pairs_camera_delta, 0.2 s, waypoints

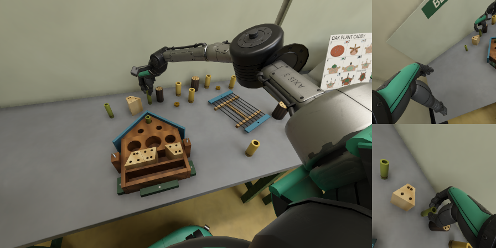R -180 -153 705, -5 67 74, -71 -55 44, 13, tips 15 33 124, 23 59 125, 6 62 124, -10 40 58, -21 40 52. L -468 -9 123, -5 67 74, 31 72 -62, 96, tips 15 12 123, 21 -106 124, 4 -106 125, -13 -107 122, -28 -104 102. Base. Head -28 43. Camera 503, 5 -67 -74

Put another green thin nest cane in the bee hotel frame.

R: position x=+0 y=-3 z=-3 grip=-13 thumb thumb_x=+0 thumb_y=+8 thumb_z=-2 index index_x=-1 index_y=-4 index_z=-1 middle middle_x=+0 middle_y=-5 middle_z=-2 ring ring_x=-1 ring_y=+1 ring_z=-1 little little_x=+0 little_y=+0 little_z=-1 | L: position x=+0 y=+0 z=+0 | base forward=+0 left=+0 turn_left=+0.0
